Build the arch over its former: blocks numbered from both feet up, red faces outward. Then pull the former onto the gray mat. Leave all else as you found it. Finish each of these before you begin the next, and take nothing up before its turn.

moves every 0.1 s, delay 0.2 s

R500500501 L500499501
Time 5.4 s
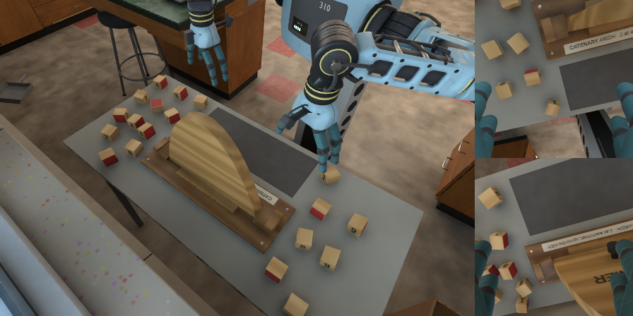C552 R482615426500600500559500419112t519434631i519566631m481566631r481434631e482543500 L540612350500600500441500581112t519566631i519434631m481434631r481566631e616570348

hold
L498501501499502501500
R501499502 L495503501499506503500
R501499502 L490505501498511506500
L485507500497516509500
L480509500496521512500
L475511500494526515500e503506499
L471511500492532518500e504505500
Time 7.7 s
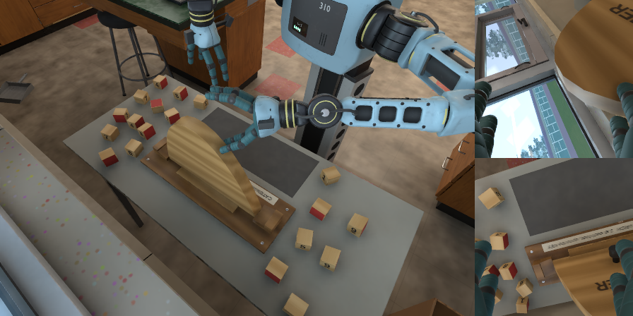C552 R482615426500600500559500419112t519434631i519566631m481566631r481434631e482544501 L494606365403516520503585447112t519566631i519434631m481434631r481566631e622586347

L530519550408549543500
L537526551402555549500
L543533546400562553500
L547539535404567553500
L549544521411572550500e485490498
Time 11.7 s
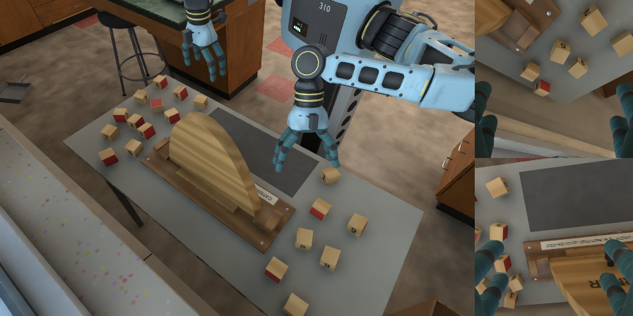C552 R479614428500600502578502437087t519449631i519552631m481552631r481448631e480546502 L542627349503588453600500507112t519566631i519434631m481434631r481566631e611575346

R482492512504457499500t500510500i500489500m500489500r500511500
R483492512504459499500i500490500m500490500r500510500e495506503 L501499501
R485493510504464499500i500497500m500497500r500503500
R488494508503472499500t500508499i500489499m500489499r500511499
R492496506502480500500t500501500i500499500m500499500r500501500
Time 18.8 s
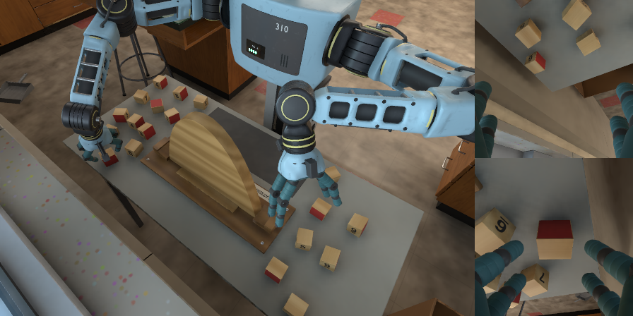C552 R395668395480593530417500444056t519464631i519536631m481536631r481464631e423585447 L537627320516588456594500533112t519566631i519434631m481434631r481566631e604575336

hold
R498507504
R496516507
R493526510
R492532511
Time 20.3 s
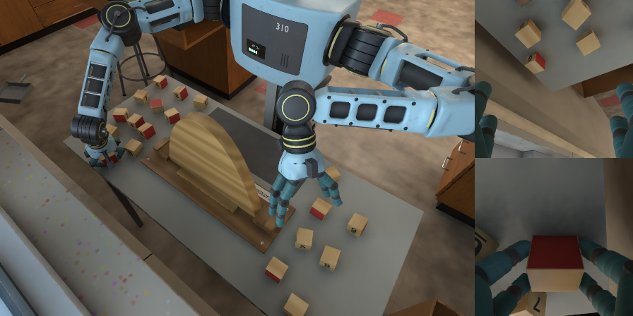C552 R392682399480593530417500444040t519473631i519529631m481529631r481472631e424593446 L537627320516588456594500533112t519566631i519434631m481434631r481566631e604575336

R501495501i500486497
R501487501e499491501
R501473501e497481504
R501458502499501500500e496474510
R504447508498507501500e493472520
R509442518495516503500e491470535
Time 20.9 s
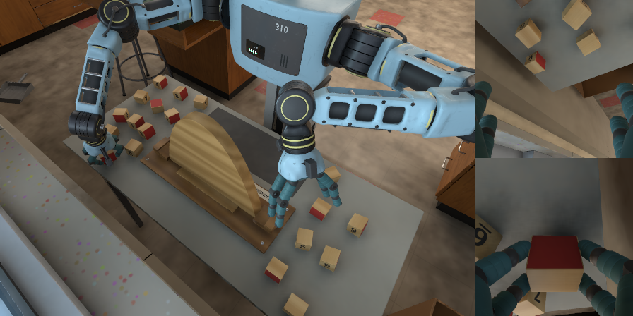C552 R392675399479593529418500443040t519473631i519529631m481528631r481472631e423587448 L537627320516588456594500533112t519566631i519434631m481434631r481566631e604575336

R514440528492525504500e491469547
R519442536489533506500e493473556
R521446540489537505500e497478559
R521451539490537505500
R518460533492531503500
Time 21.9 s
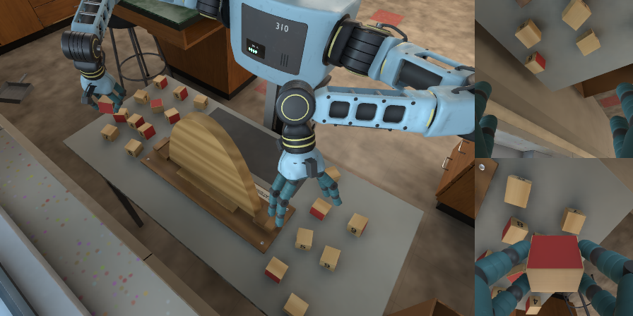C552 R403640419486597520402484509040t519473631i519529631m481528631r481472631e420573483 L537627320516588456594500533112t519566631i519434631m481434631r481566631e604575336

hold
hold
B496505500
B488513500
B479523499
B471531499
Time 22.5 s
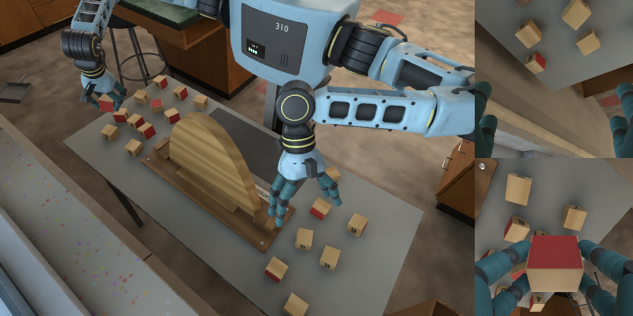C552 R404640419487597521402485509040t519473631i519529631m481528631r481472631e424573483 L538627320516588456594499533112t519566631i519434631m481434631r481566631e607575336

B465538499
B460544499
B458547499
B457548499
B457547499
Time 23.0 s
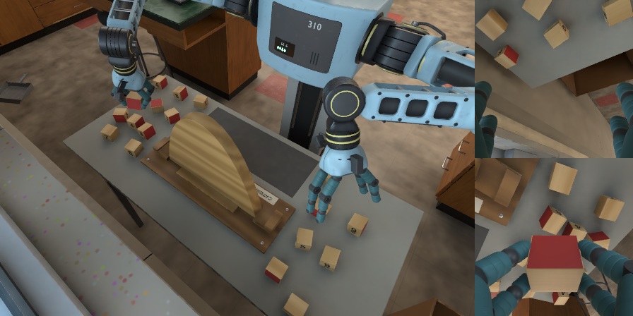C552 R431639422487597521402484510040t519473631i519529631m481528631r481472631e452573486 L564627322516588455594500533112t519566631i519434631m481434631r481566631e635575338

R500499500 B459545498
B464540499
B470533499
B477525499
B486516499
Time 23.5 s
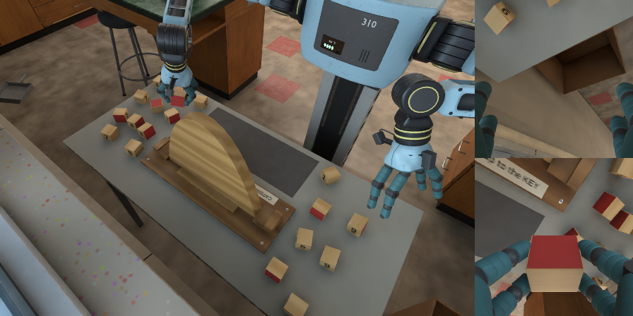C552 R463639424486597521402484510040t519473631i519529631m481528631r481472631e482573487 L596627324515588455595500532112t519566631i519434631m481434631r481566631e664575339

B494507500
hold
hold
hold
hold
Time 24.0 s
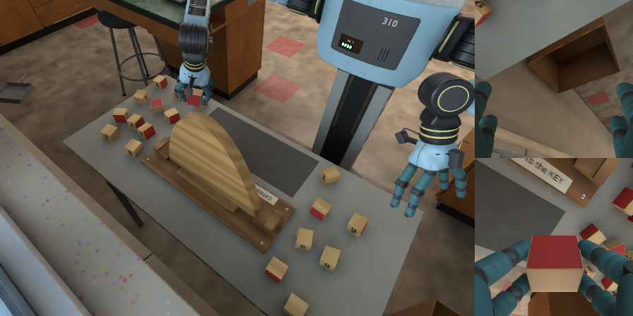C552 R470639425487597521402484510040t519473631i519529631m481528631r481472631e488573488 L603627324515588455595500532112t519566631i519434631m481434631r481566631e670574339

hold
hold
hold
hold
hold
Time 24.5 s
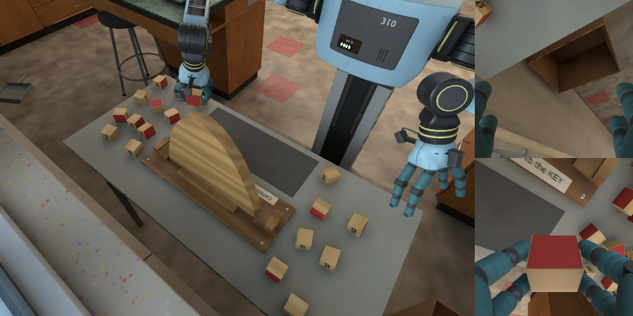C552 R470639425487597521402484510040t519473631i519529631m481528631r481472631e488573488 L603627324515588455595500532112t519566631i519434631m481434631r481566631e670575340

hold
R497499501498506501500 L499503505t500488500i500512500m500512500r500488500
R492499500497512501500 L496507511
R485500498494523502500 L492513519t500489500i500511500m500511500r500489500
R481502496492531503500 L489518526t500489499i500510499m500510499r500490499
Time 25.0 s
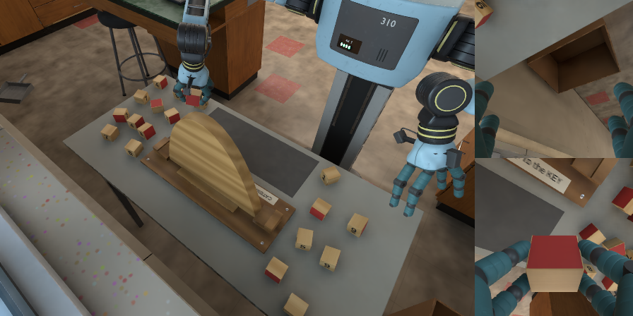C552 R468639425487597520403484516040t519473631i519529631m481528631r481472631e488573488 L602628325515588455595500532099t519557632i519442632m481442632r481558632e669575339

R478506493491538503500 L485524534t500489500i500511500m500511500r500489500
R478509491490542503500 L483528540t500489500i500511500m500511500r500489500
R478513489490545502500 L481530544t500488500i500512500m500512500r500488500
R478514487491546502500e498503486 L480531545t500495500i500510500m500510500r500490500
R479516486491546501500e498503484 L480532546t500495500i500504500m500504500r500496500
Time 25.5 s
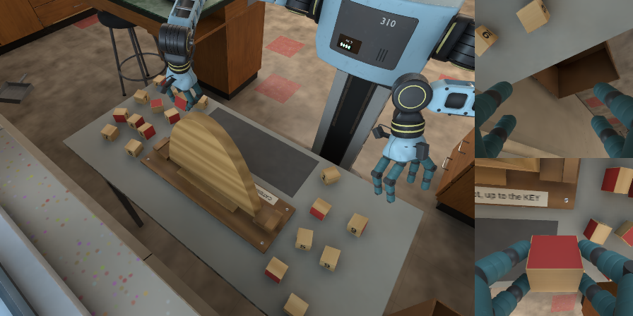C552 R460642421493599514425486565040t519473631i519529631m481528631r481472631e487575486 L595638339516588455595500532068t519541631i519457631m481457631r481543631e657575336

R480516486492546500500e498504482 L480533546t500499500
R481517485493546499500e499506482 L480533546t500494499i500507499m500507499r500493499
R481518485493546499500e498508479 L480533546t500499500i500503500m500503500r500497500
R481518484494546498500 L480532546501499501500t500494499i500509499m500509499r500491499
R481519484495546497500 L480532545t500501500i500499500m500499500r500501500
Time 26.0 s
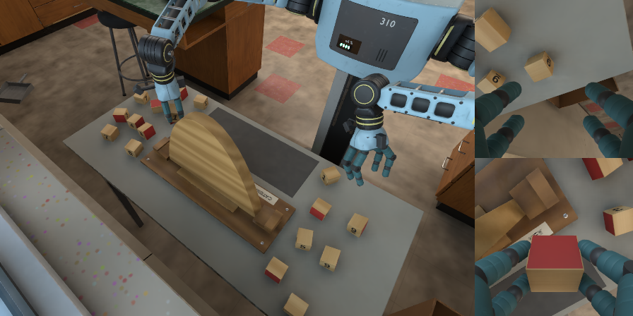C552 R452649416500600506476494597040t519473631i519529631m481528631r481472631e486577480 L587650356516588455595500532055t519535631i519464631m481464631r481536631e638579335

R482520483495546496500 L481531545
R484522483496546496500 L482530543
R489526483497541496500 L484527538
R495530483497533496500 L487522532
R501530486498521497500 L490517524
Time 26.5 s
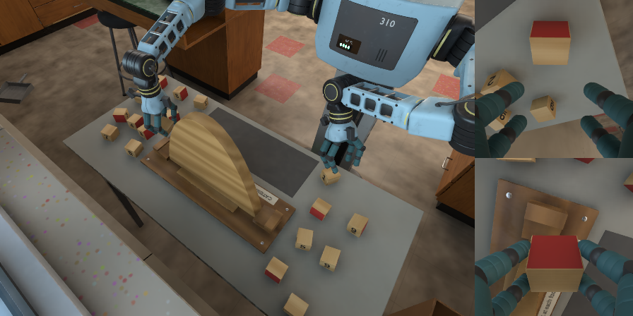C552 R443659408508600496547500588040t519473631i519529631m481528631r481472631e486583468 L578664376516588455594500534055t519535631i519464631m481464631r481536631e612591343

R506526489 L494512517
R507516494 L497507510
R505507497 L499503505
R503501500500500501500
hold
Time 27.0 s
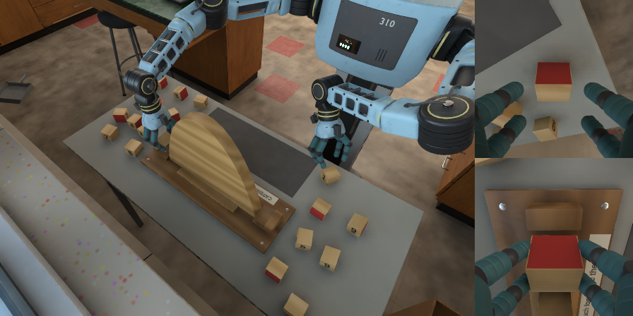C552 R444669403509599493562500578040t519473631i519529631m481528631r481472631e487589462 L575669383516588455594500533055t519535631i519464631m481464631r481536631e605596347

hold
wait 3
R502498500 L502500499
R503498499i500485496
L502500499
hold
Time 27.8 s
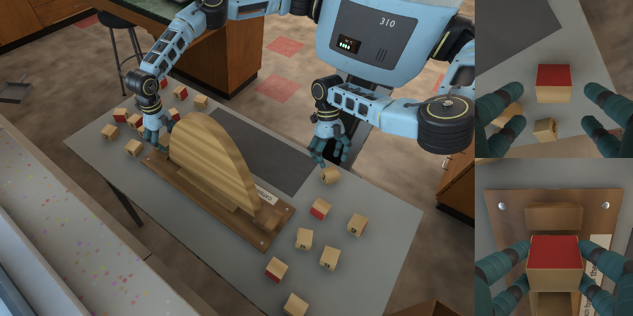C552 R444669403509599493562500578040t519473631i519529631m481528631r481472631e487589462 L575670383516588456594500533055t519535631i519464631m481464631r481536631e606596347

hold
hold
R502505500 L503506495
R503511500500499500500 L505514490
R503514500 L507522485500501500500
R503513500 L507527483
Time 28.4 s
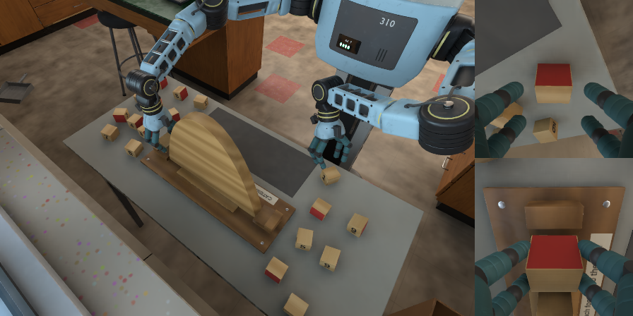C552 R444670403509599493562500578040t519473631i519529631m481528631r481472631e487590462 L575671382516588456594500533055t519535631i519464631m481464631r481536631e606596347

R502509500 L506526486
R502505500t500506499i500489497m500490498r500510498 L504522492t500494500i500506500m500506500r500494500
Rt500502499i500496499m500497499r500503499 L503514497t500488500i500512500m500512500r500488500
R502500501t500499500i500501500m500501500r500499500 L502508500t500488500i500512500m500512500r500488500
Rt500497500i500503500m500503500r500497500 L501503500t500488500i500512500m500512500r500488500
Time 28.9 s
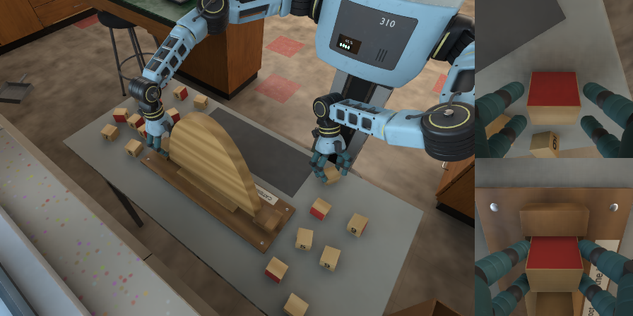C552 R444674403509599493562500579041t519472631i519529631m481529631r481472631e487592461 L577681377516588455595500533046t519530631i519468631m481468631r481532631e609600346

Rt500495500i500505500m500505500r500495500 Lt500499499i500503499m500503499r500498499
Rt500486500i500514500m500514500r500486500 Lt500496499i500509498m500508498r500493498
R501500500i500511500m500512500r500488500 Lt500493497i500514496m500514496r500488496
Rt500492500m500508500r500492500 Lt500491498i500515497r500486497
Li500514497
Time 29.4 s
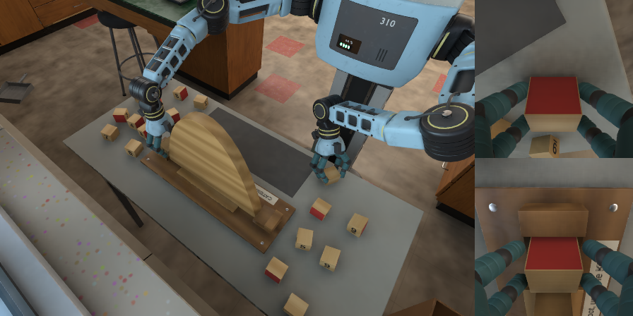C552 R444675403509599493562500579063t519460631i519539631m481539631r481461631e487592461 L577682377515588455595500532040t519528631i519471631m481472631r481528631e609600346

R501496501i500501500 L501495500
R501491501 L501485500
R500483502 L500470499499498501500
R500475502 L499456498499495503500
R501470508499503501500 L494454495500487508500
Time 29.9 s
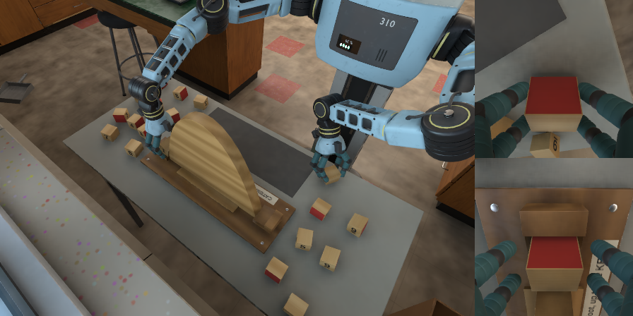C552 R444673403509599493562500579068t519458631i519542631m481541631r481458631e487591461 L577678377515588455594500533040t519528631i519472631m481472631r481528631e609598345

R504469518499508501500 L488464491501476514500
R508475530498515501500e495478544 L483477486501466519500
R514487540498520501500e498486557 L480487484501460521500
R518497547497524501500t500505500i500495500m500495500r500505500e502496565 L479493483501458521500
R520503550496526501500 L479496483502458521500
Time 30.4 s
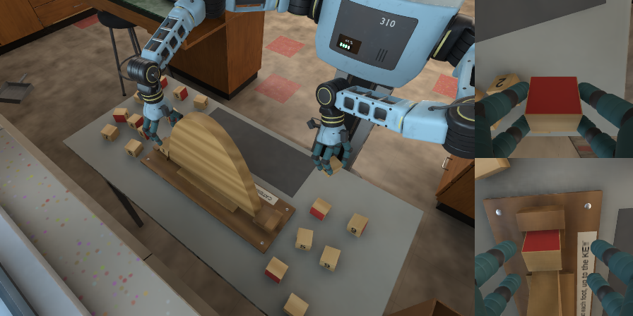C552 R445662411506599490572503569068t519458631i519542631m481541631r481458631e485583476 L572664373512591461576517563040t519528631i519472631m481472631r481528631e615592341

R520504551495527500500t500505500i500495500m500495500r500505500 L479497483503458520500
R521505551495527499500t500503500i500495500m500495500r500505500 L479497484503458519500
R521505551495527499500t500507499i500490499m500490499r500510499 L479497483504457518500
R520505551494527499500t500501500i500499500m500499500r500501500 L479498483504457517500
R520505551494527499500m500502500 L479498483505457516500
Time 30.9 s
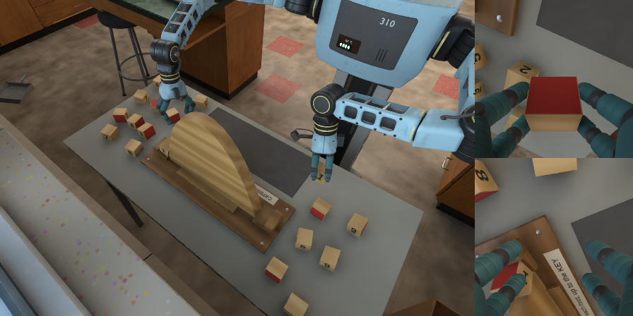C552 R453664432499598482593508537054t519465631i519535631m481534631r481466631e491586505 L562663366507596471518527595040t519528631i519472631m481472631r481528631e620595339

R520505551494527498500 L479497483505457516500
R520505551494527497500 L479497483506456515500
R520505551493526497500 L480497483507456514500
R519505550493525497500r500499500 L480498483507455512500
R518505548493524497500 L479497483508455511500
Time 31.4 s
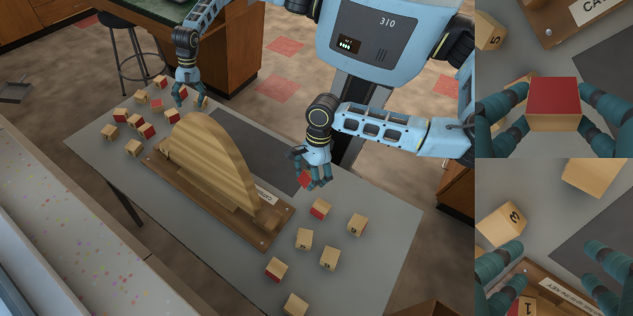C552 R461666453492596474600507498055t519464631i519536631m481536631r481465631e508594528 L552662359501598482453516587040t519528631i519472631m481472631r481528631e622599339

R516504543494522497500 L479497484508455510500
R514504536494519497500 L479497484509456510500
R511503528495514498500 L479498484509456509500
R509502521497510498500 L479498483510456508500
R506501514498507498500 L479497483510455506500
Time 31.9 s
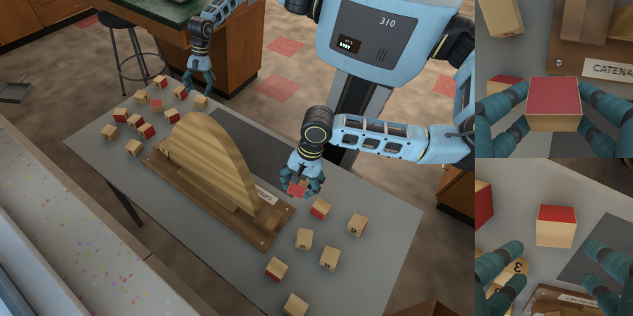C552 R467668470487594468595502468055t519464631i519536631m481536631r481464631e527597540 L543662353495600494408498540040t519528631i519472631m481472631r481528631e621602340

R504500508 L479497483511455505500
L479497484511455504500
L479498483512455504500
L479499484513455503500
L478501484513456502500
